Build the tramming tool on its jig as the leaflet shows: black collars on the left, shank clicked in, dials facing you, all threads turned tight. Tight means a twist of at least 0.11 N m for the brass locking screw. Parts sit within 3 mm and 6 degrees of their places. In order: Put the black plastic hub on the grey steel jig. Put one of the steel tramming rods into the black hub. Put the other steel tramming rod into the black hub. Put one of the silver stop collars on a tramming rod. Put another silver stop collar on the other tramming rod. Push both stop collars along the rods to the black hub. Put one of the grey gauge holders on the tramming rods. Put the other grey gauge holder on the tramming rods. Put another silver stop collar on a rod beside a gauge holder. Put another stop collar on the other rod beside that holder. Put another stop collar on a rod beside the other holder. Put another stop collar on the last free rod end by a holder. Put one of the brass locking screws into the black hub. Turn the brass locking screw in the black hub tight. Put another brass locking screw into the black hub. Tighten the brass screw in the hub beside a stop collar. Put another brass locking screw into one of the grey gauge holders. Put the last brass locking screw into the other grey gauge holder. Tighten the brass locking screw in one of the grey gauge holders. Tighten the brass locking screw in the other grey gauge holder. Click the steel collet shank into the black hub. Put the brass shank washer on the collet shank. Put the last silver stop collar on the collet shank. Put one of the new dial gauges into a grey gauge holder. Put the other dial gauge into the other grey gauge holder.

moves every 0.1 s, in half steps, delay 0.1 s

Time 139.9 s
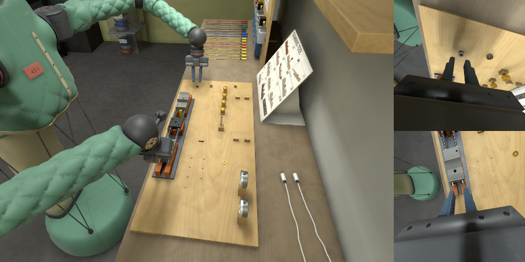C543 R464648386505594534599500487021e370588279 L491669534495595469599501487023e407590640

R513462487440500507500
R511454489446500507500
R506468495466500505500
R500486498
hold
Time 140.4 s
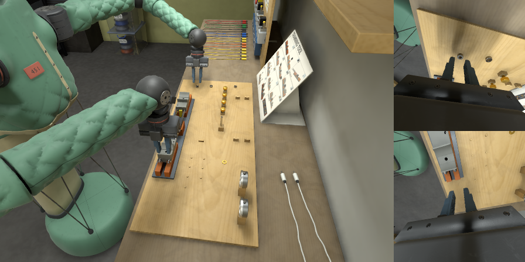C543 R467641384501600499599499486021e385577287 L491669535496595469599500486023e406589640

L498494496
hold
hold
R498500498 L500498498
L500496496
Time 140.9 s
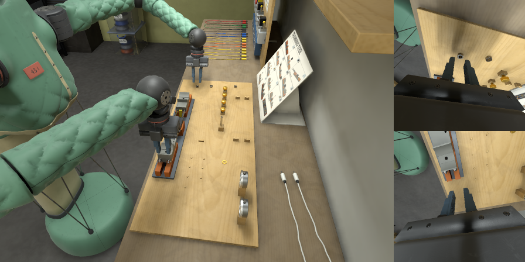C543 R467641384501600500599499486021e386577287 L491669535496595469599500487023e406589640

R496500496
hold
hold
hold
L498510496502500500500
L498524496
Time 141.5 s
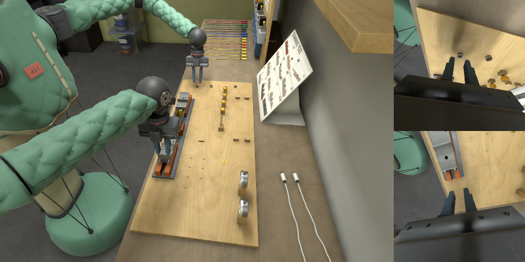C543 R466641384500600500599499486021e385578287 L491669534496595469599500487023e407589640

L498528496
L498524498
L498514496
hold
L498496498
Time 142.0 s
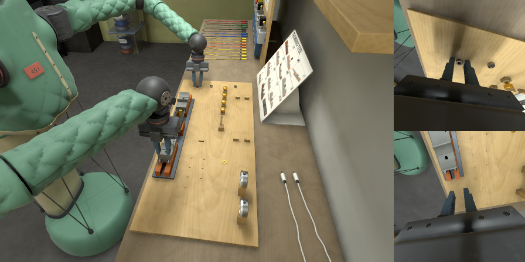C543 R466641384500600500599499486021e385578287 L491675534496595470599500486023e408591639

hold
L498496498500500500484
hold
hold
hold
hold
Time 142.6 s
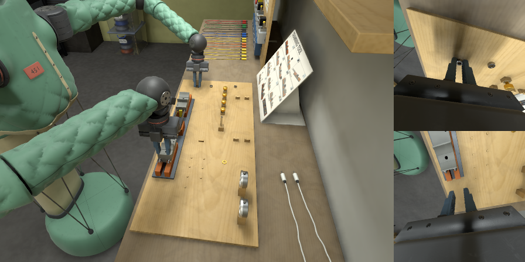C543 R466641384500600500599500486021e385578287 L492675534496595469599500486014e408591639

hold
L498472498
L496450496500496502500
L492450481493474511500
L487466465486448523500e510494495
L486480457481428534500e511500493
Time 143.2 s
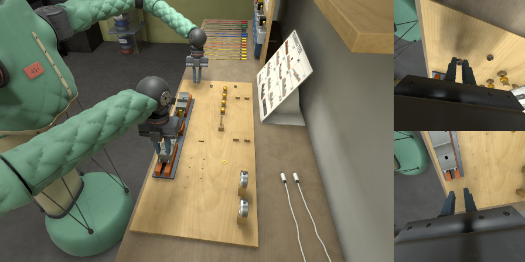C543 R466641384500600500599499486021e385578287 L490667529494592462599511511014e407589640

L486488455480418542500e511506493
L486492459478414548500e504510498
L489492465479416552500e504510498
L489490469479418556500e504508498
L489494471479422560500e504512498
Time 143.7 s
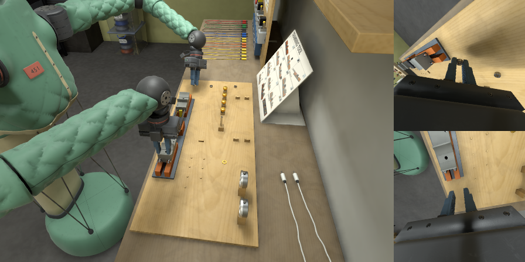C543 R466641384500600500599500486021e385578287 L488665521491582443560550562014e406590640

L489492471480426562500e504510498
L489492471480428568500
L489490471482432572500
L492490473483436574500
L489490471481438578500
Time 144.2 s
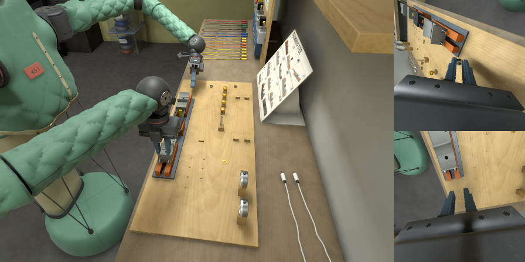C543 R466641384500600500599499486021e385578287 L486664514488564424476572565014e405593641

L489490471483444580500e515508491
L489490469483448584500e519508488
L489490467484452586500e523508486
L485492463484456586500
L486490457486462586500
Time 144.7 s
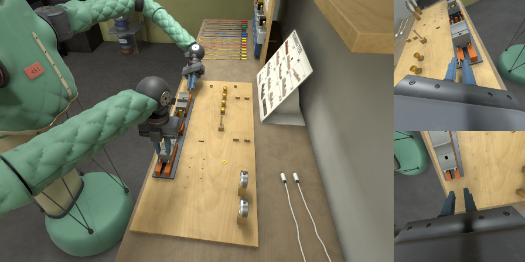C543 R466641384500600500599500486021e385578287 L483662505487540409407527525014e407595640

L486498457488474567500
L488506461492482547500e522536482
L492506477496492522500e515532487
Le511516491
hold
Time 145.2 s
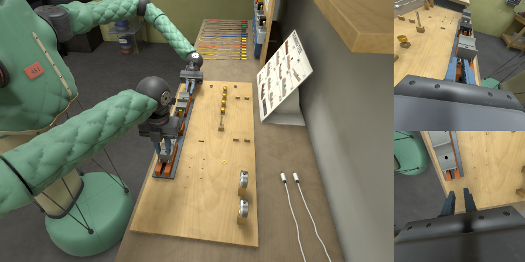C543 R466641384500600500599499486021e385578287 L481663498486531406401499514014e409600637

hold
hold
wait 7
L496496498
hold
hold
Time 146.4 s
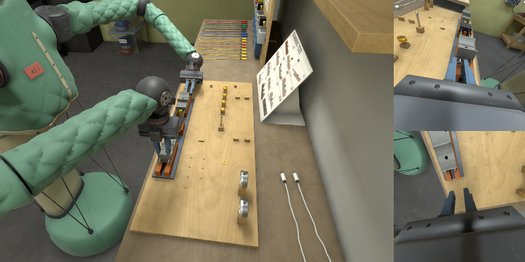C543 R466641384500600500599499486021e385578287 L481663498486531406401500515014e409600638

L498498498
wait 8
L498498496
L501502494
L501504492e513520489
L501502490e511520491
L497500488e509522491
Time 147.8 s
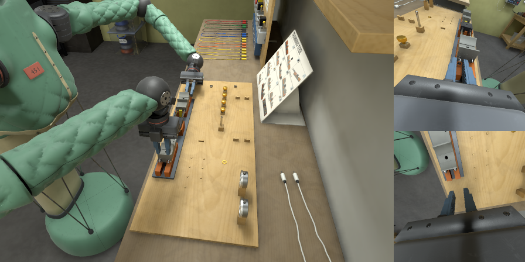C543 R466641384500600500599500486021e385578287 L482665497486531406401499515014e410602637

L497496488e511514491
L495496488e509518491
L495496488e509518491
L497496488e509518491
hold
